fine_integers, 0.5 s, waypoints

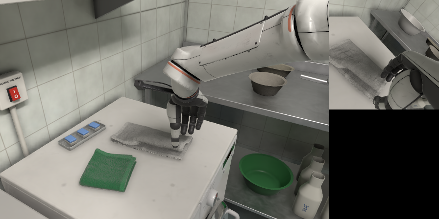R 624 183 77, -4 3 -100, 92 -38 -5, 56, tips 21 28 176, 30 106 178, 6 105 178, -18 106 173, -39 109 155. Camera -22 363 546, 85 -18 -49, -19 -98 2
62358,18266,7720,-25658,-17226,308,5647,2136,2773,17645,2971,10552,17802,599,10549,17768,-1788,10624,17265,-3925,10872,15513

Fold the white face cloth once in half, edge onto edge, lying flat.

62127,18843,7200,-26396,-15607,634,5662,2153,2757,17645,2969,10586,17801,598,10542,17772,-1790,10611,17265,-3919,10855,15513
